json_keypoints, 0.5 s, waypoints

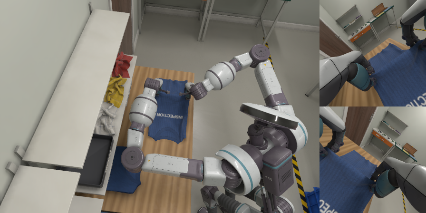R 669 -11 913, 4 -2 -100, 82 -57 4, 3, tips 23 50 151, 30 74 154, 6 73 153. L 803 146 913, 3 -2 -100, -71 71 -3, 2, tips 23 -50 151, 29 -73 154, 5 -72 154. Base. Camera -4 791 2194, 45 -38 -81, -57 -82 7
{"right": {"points": [664.8, -9.5, 1032.6, 659.7, -4.8, 912.2, 678.8, -18.2, 913.1], "thumb": [23.5, 49.6, 151.2], "index": [30.2, 73.9, 153.9], "middle": [5.6, 72.9, 153.4]}, "left": {"points": [799.5, 148.5, 1033.3, 794.9, 153.2, 913.0, 810.1, 138.0, 913.7], "thumb": [22.8, -50.4, 151.3], "index": [29.4, -73.0, 154.2], "middle": [5.4, -71.6, 153.7]}, "base": [0.0, 0.0, 0.000]}

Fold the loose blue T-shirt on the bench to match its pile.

{"right": {"points": [655.0, -12.4, 1106.5, 656.5, -12.6, 986.1, 672.9, -23.9, 987.9], "thumb": [24.5, 67.5, 144.1], "index": [29.6, 59.9, 148.8], "middle": [5.9, 67.1, 150.6]}, "left": {"points": [790.6, 148.1, 1108.0, 790.3, 147.7, 987.6, 804.5, 133.8, 989.3], "thumb": [24.0, -68.4, 144.2], "index": [29.5, -58.2, 148.9], "middle": [5.9, -65.4, 150.4]}, "base": [0.0, 0.1, 0.000]}
